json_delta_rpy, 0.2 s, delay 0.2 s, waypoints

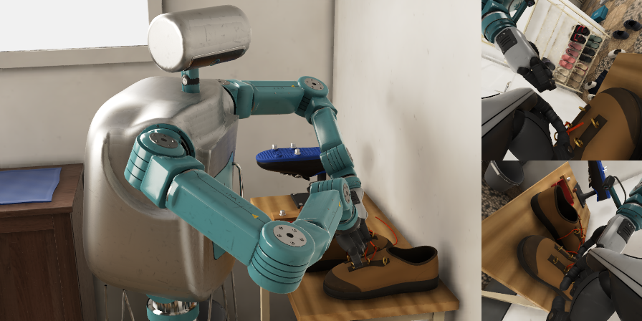R 443 -9 120, 42 -8 -90, -5 99 -11, 4, tips 18 33 106, 18 61 108, 6 43 74. L 449 110 105, 36 -2 -93, -22 97 -10, 0, tips 18 -40 106, 19 -50 108, 7 -45 63. Base. Camera 469 -1337 817, -20 92 -32, 98 21 -2

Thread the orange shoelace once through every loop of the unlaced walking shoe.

{"right": {"position": {"x": 0.5, "y": -0.8, "z": -0.4}, "thumb": {"thumb_x": 0.0, "thumb_y": -0.2, "thumb_z": 0.0}, "index": {"index_x": 0.0, "index_y": -0.1, "index_z": -0.1}, "middle": {"middle_x": 0.0, "middle_y": 0.2, "middle_z": -0.3}}, "left": {"position": {"x": -1.1, "y": -4.3, "z": -2.0}, "rotation": {"roll": 1.0, "pitch": 1.0, "yaw": -7.3}, "thumb": {"thumb_x": 0.1, "thumb_y": -6.0, "thumb_z": -3.0}, "index": {"index_x": 1.3, "index_y": 6.0, "index_z": -3.8}, "middle": {"middle_x": 0.0, "middle_y": 0.0, "middle_z": 0.8}}, "base": {"forward": -0.2, "left": 0.7, "turn_left": 0.0}}
